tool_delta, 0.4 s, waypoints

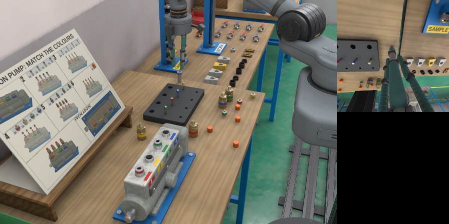R 24 664 1340, 0 100 -1, -40 1 92, 32. Base. Camera 1512, -2 56 83, 100 3 0

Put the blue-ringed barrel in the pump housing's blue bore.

R500502534499500500500
